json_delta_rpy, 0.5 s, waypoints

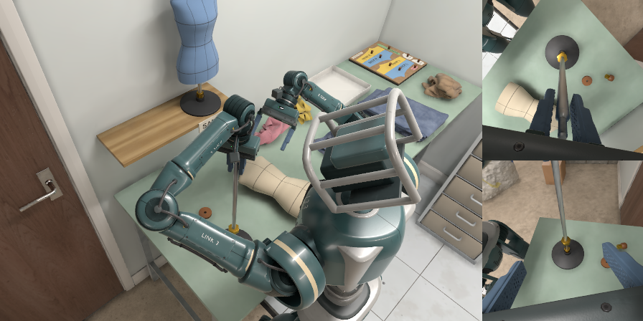R 392 -88 408, -20 74 -64, 94 33 8, 100. L 344 93 446, 0 1 -100, 88 48 0, 22. Base. Camera -131 559 1201, 47 -48 -74, -68 -73 4

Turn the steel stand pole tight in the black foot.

{"right": {"position": {"x": 0.0, "y": 0.2, "z": 0.6}}, "left": {"position": {"x": -0.5, "y": -0.8, "z": 0.6}, "rotation": {"roll": 0.2, "pitch": 0.0, "yaw": 34.3}}, "base": {"forward": 0.0, "left": -0.1, "turn_left": 0.0}}
